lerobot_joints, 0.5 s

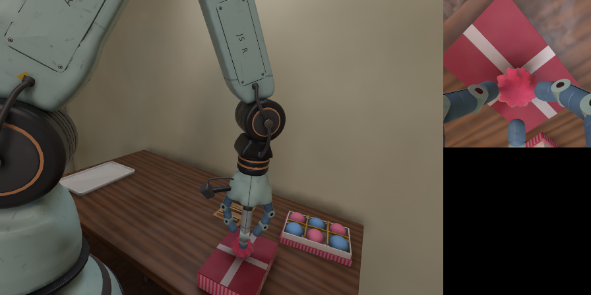R joints 34 15 135 13 23 -70, 263 -187 102, 1 0 -100, 91 41 1, 41, tips 0 -28 146, 24 14 146, -25 14 146. Torso joints 260. Base. Camera -124 -356 435, 80 50 -33, 55 -83 7
{"j1.pos": 33.6, "j2.pos": 14.9, "j3.pos": 134.9, "j4.pos": 13.3, "j5.pos": 23.3, "j6.pos": -69.7, "grip.pos": 29, "thumb_x.pos": 0.0, "thumb_y.pos": -28.5, "thumb_z.pos": 146.4, "index_x.pos": 24.2, "index_y.pos": 13.8, "index_z.pos": 146.3, "middle_x.pos": -24.8, "middle_y.pos": 14.0, "middle_z.pos": 146.1, "t1.pos": 260.1, "forward.pos": 0.0, "left.pos": 0.0, "turn_left.pos": 0.0}

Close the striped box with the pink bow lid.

{"j1.pos": 33.6, "j2.pos": 18.0, "j3.pos": 134.5, "j4.pos": 15.4, "j5.pos": 21.3, "j6.pos": -72.5, "grip.pos": 41, "thumb_x.pos": 0.0, "thumb_y.pos": -37.5, "thumb_z.pos": 146.4, "index_x.pos": 32.2, "index_y.pos": 18.8, "index_z.pos": 146.3, "middle_x.pos": -31.8, "middle_y.pos": 19.0, "middle_z.pos": 146.1, "t1.pos": 260.0, "forward.pos": -0.1, "left.pos": 0.0, "turn_left.pos": 0.0}
